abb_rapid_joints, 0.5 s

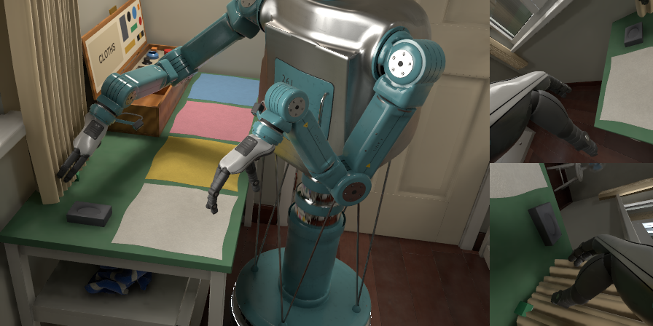R joints 40 38 -35 95 27 -55 -20, 616 -283 800, 38 -39 -84, 72 70 0, 66, tips 15 6 125, 21 87 125, 4 87 125. L joints 19 -8 -22 135 -18 -110 10, 431 116 879, 0 0 -100, -100 0 0, 96, tips 15 12 123, 21 -106 124, 4 -106 125. Torso joints 250. Base. Camera 1007 787 1493, -57 -64 -52, -77 63 7
T_ROB_R: MoveAbsJ [40.1,38.1,-35.2,95.4,26.9,-55.5,-19.6], vmax, fine, tool0;
T_ROB_R: g_MoveTo 66.5;
T_ROB_R: Set_thumb [15.4,5.9,124.5];
T_ROB_R: Set_index [21.5,87.3,125.4];
T_ROB_R: Set_middle [4.2,87.4,125.3];
T_ROB_L: MoveAbsJ [19.3,-8.2,-22.0,134.7,-18.0,-110.1,10.0], vmax, fine, tool0;
T_ROB_L: g_MoveTo 96.0;
T_ROB_L: Set_thumb [15.2,12.0,123.1];
T_ROB_L: Set_index [21.2,-105.6,124.2];
T_ROB_L: Set_middle [4.1,-106.2,125.3];
Set_torso [249.8];
Set_base [0.0,0.0,0.0];

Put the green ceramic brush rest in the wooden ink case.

T_ROB_R: MoveAbsJ [40.8,38.1,-35.2,94.0,27.7,-54.9,-20.5], vmax, fine, tool0;
T_ROB_R: g_MoveTo 66.0;
T_ROB_R: Set_thumb [15.4,6.2,124.5];
T_ROB_R: Set_index [21.4,87.1,125.4];
T_ROB_R: Set_middle [4.2,87.3,125.3];
Set_base [0.1,-0.1,0.0];
